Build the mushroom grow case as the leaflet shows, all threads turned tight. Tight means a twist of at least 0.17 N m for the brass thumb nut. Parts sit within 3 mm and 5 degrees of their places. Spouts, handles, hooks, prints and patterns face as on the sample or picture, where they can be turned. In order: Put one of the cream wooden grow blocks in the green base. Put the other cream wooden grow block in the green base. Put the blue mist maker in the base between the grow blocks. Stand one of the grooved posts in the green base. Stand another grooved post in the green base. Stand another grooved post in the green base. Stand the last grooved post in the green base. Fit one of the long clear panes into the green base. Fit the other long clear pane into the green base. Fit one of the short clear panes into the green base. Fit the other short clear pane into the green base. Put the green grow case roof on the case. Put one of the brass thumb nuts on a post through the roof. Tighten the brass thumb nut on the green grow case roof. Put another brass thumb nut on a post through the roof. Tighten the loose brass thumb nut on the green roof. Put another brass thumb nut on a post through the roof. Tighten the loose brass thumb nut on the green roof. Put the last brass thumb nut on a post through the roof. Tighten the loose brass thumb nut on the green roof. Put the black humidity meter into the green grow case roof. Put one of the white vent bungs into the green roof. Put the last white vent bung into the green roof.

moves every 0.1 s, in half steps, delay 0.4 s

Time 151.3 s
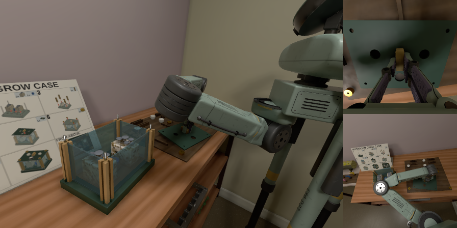C520 R527590441492599508569499573016e505527349

R460414458498498498500e520490459
R451424447498496498500e523496454
R446430442498494498500
R443434439498492498500
R440436433498490498500
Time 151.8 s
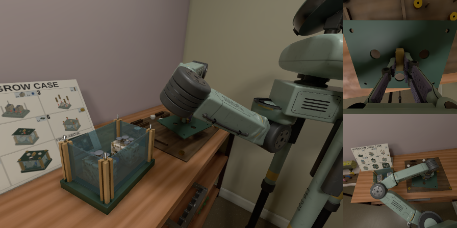C520 R522569436492599508568499573016e510521342

R440444431496488499500
R437450430495486497500
R435456428495486497500
R434462424495486497500e540476467
R433470421495486497500e540474469
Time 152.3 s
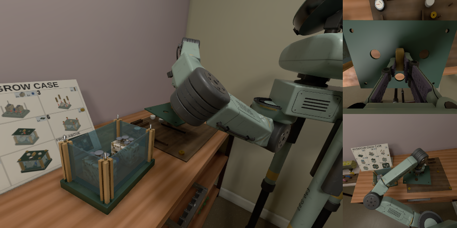C520 R508551419494600506563499578016e517520329

R433474421497486497500e527490474
R431482419498486498500
R429490419498488498500e523492483
R430496417498490498500e528482486
R430498415498490498500
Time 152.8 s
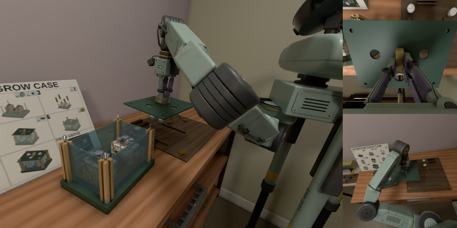C520 R490540398497600503552499585016e526517321

R430506417498492498500
R431514419498494500500
R439528428498496500500
R452536441
R469538464e504508491
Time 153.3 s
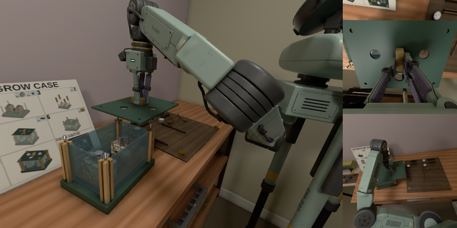C520 R474538378500600501544499590016e530515318

R484534483e512494491
R495520497e509490496
hold
hold
hold
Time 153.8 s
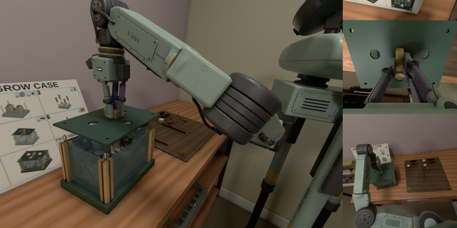C520 R460545361501600501541499591016e529520316

R500500500
R500506500
R500510500
R500510502
R500510502
R500510500
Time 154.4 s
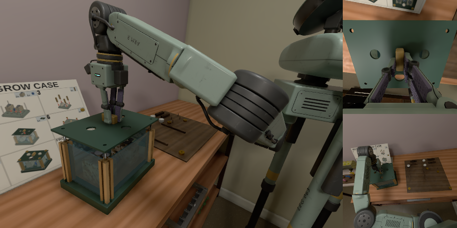C520 R459548360500600500541500591016e531519315

R500510500
R500510500
R500510500
R500510500
R502510500
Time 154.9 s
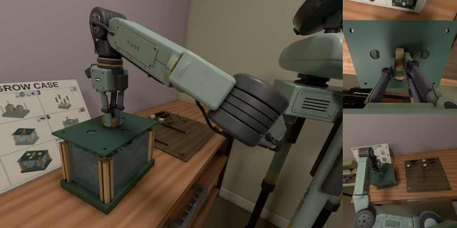C520 R459551360500600500541500591016e531520314

R502510500
R500510500
R498510500
R500508500
R500508500
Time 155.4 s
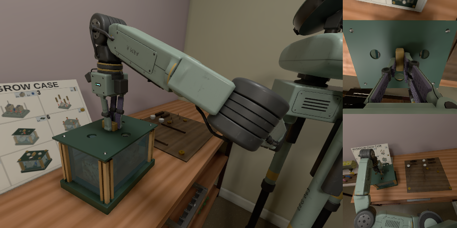C520 R459554360500600500541500591016e531521313

R500506500
R500504500500500500500
R500500500
hold
hold
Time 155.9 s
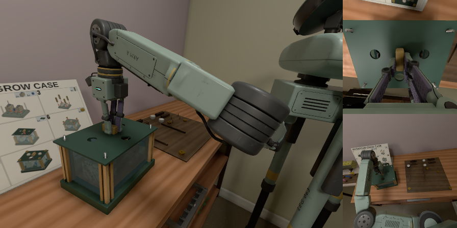C520 R459556360500600501541499591016e531523313

hold
hold
hold
R500500500500500500512
hold
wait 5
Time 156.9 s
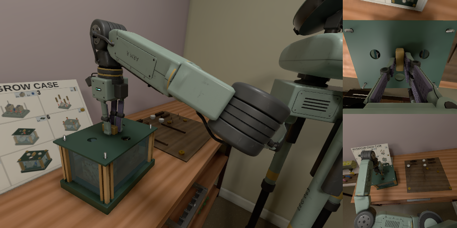C520 R459557360500600501541499591028e531523312

hold
R500482500
R502460500
R502434502
R507422505500500500508
R524430515500496500500
R543448527500488500500
R564476541500476500500
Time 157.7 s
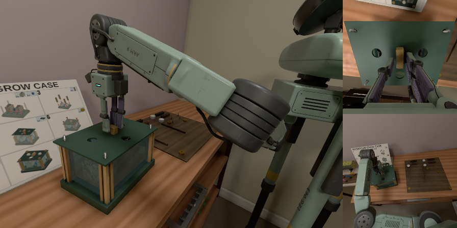C520 R459552360500600501541499591029e531521313

R582498554500464500500e531488483
R590520556500454498500e523506476
R587532552500450498500e515516476
R587544552500448498500e516514478
R585552549502450498500e516510482
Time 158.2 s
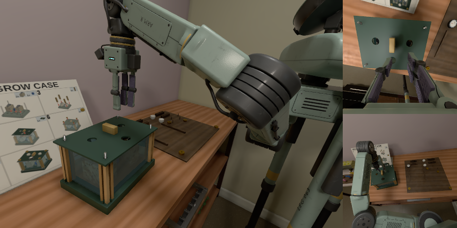C520 R468537366499600501533499595037e535512316

R582560545502450498500e508520482
R577562542502448498500e503522485
R575568541502448498500e508508490
R572574539502450498500e513498493
R567578534502456498500e494518493
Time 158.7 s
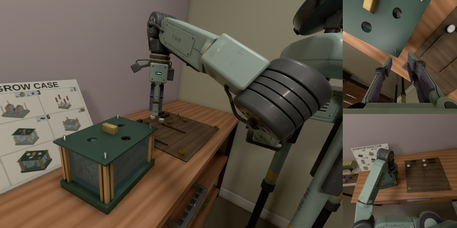C520 R491546381499600500488500599037e540514310

R563584533502462500500e485528495
R547584526502476500500e473540500
R533578517500488498500e465552500
R519562510e473540500
R507542505502498500500e491522496
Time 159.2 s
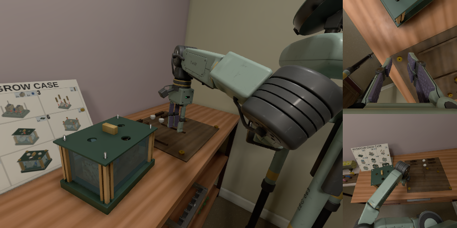C520 R513568392500600500442500582037e541518307

R502520502e499510496
hold
hold
hold
R500512500500502500500
